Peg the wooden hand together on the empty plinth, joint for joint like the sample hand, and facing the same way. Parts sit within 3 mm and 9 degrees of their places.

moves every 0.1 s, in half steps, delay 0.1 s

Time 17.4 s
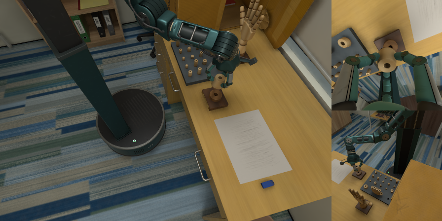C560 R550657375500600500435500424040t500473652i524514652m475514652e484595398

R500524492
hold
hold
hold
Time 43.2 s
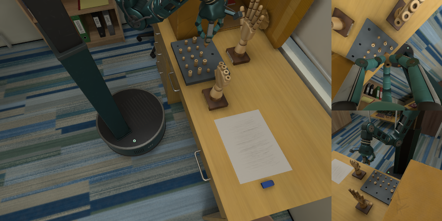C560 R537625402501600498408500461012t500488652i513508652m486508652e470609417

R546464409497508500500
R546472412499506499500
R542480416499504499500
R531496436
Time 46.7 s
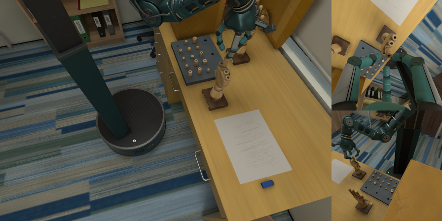C560 R550618380495600493406493467033t500476652i521512652m478512652e487595404

R460560588504500498500
R462574579504500498500
R465582574504500498500
R466586569504500498500
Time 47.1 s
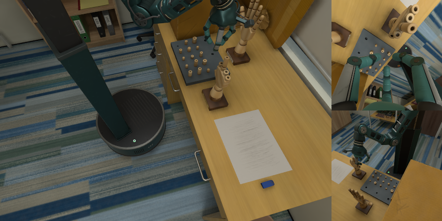C560 R542629398497600495406495467033t500475652i521512652m478512652e475606415

R467588568506500497500
R470592562
R470596556503500497500
R475596548503500497500
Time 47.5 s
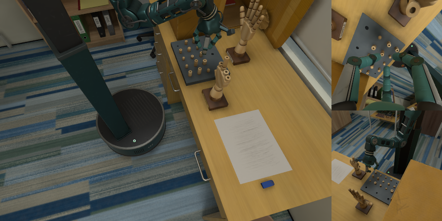C560 R535647412498600498406497467033t500475652i521512652m479512652e460613423

R480592539503500497500
R488576525
R493554513501500499500
R499528504
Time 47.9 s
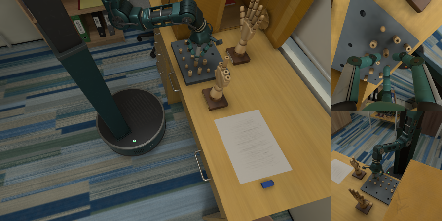C560 R531665420499600499406499467033t500475652i521512652m479512652e450615427

R499510501
hold
hold
R501514499t500502500i498499500m502499500
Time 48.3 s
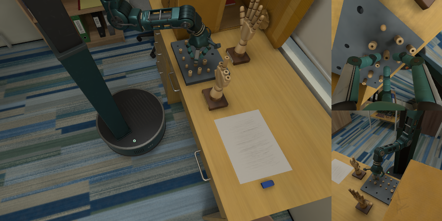C560 R531669421500600499406500467033t500475652i521512652m479512652e449615427

R501530499t500504500i496497500m504498500
R500534500t500504500
R500526500t500504500i495497500m504498500
R500514500501498499500t500504500i495497500m504498500
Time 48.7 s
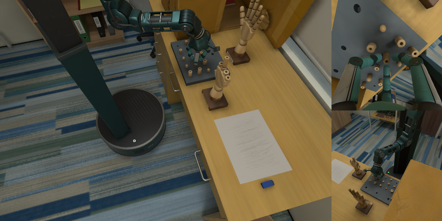C560 R531674420500600500406500467026t500479652i518511653m481511652e449615427

Rt500504500m504498500
Rt500504500i495497500m504497500
Rt500504500i495497500m504497500
Rt500504500i495497500m505497500
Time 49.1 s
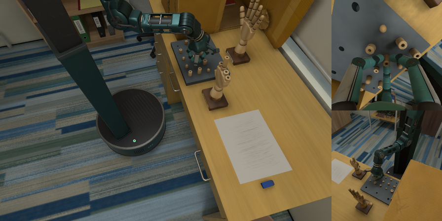C560 R531675420500600500406500466017t500483652i514508653m485509653e449615427

Rt500502499i496498498m504498498
R500498500t500506496i491495494m509495494
R500484500t500510494i486492490m514492491
R500466500
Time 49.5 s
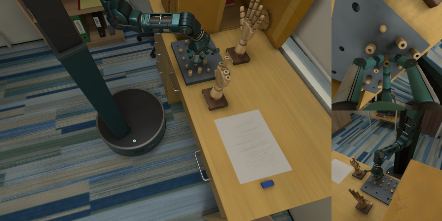C560 R531675420500600500406500466014t500484652i512507653m487508653e449615427

R501456499
R503452494i487493493
R508438480501498501500
R513424465501494501500
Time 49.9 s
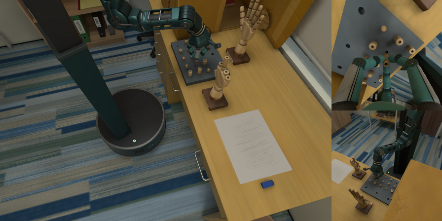C560 R531667420501600500406501466012t500485652i511507652m487507652e450615427

R515414451501490501500
R513414441501488501500
R510416433504488501500
R504422428504486501500
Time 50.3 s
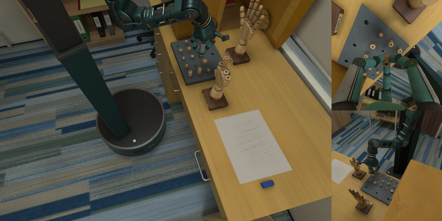C560 R534650411500600501408501460012t500485652i511507652m487507652e458613422

R500426424503486503500
R497428421503486503500
R495432417504486501500
R492436414504486501500
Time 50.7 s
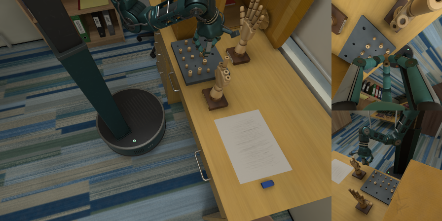C560 R534635396499600504413501452012t500485652i511507652m487507652e468609412

R496440412501486501500
R503444414501486501500
R528450420503488500500
R554462433504488501500
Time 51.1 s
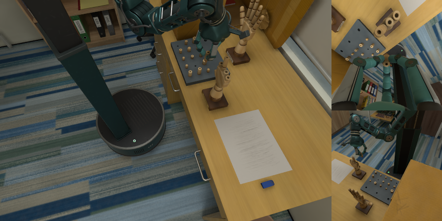C560 R533622378498600506418502443012t500485652i511507652m487507652e476600398

R576484459501490501500
R581506485500492500500
R565520503
R540524507
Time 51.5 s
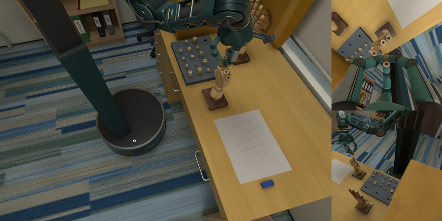C560 R547618368497600508422503437012t500485651i511507652m487507652e487587390

R516518506
hold
hold
hold
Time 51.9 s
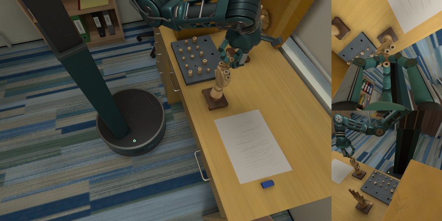C560 R552621369497600508423503437012t500485651i511507652m487507652e489586390

R501510499
R501518499
R499522499
R497520500
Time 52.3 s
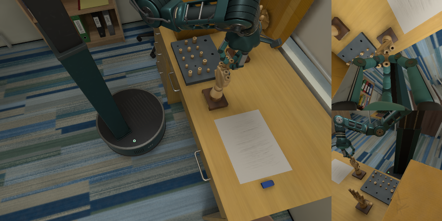C560 R552623369498600508423503437012t500485651i511507652m487507652e489586390

R499518501
R500516503
R500514503
R499512501
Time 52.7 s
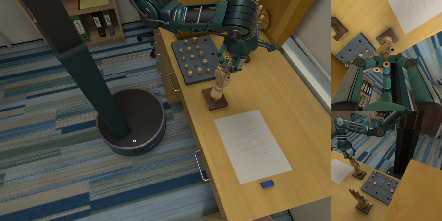C560 R552627369498600508423503437012t500485652i511507652m487507652e488587391

hold
R500502500
hold
hold
Rt500505498i493496496m506496496
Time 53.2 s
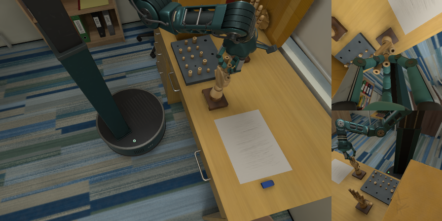C560 R552628369498600508423503437012t500485651i511507652m487507652e488588391

R500500500t500501500i499500500m501500500
Rt500499500i501500500m499500500
Rt500498500i501501500m499501500
R500500500t500498500i502501500m498501500
Rt500497500i502501500m498501500
R500492500t500493500i508504500m494503500
R500482500t500494500
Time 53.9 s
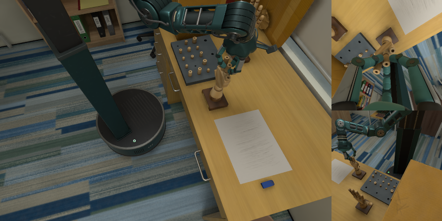C560 R552628369498600508423503437019t500481652i514508653m484509652e488588391

R501462499
R499446504
R489442533500498500500
R477450566500496500500
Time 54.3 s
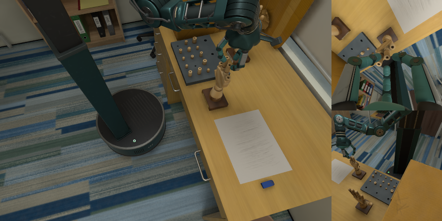C560 R551620369498600508423503437031t500476652i521512653m480512652e489586390

R468478591500494500500
R466504602499494501500
R465526606499492501500
R465536603497492500500
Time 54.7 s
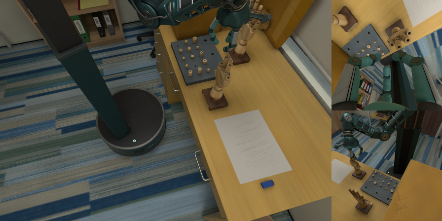C560 R545616388498600506425503434031t500476652i521512653m479512652e486594399

R466544599499492499500
R467546598500490500500
R466550596500490500500
R467552595499492499500
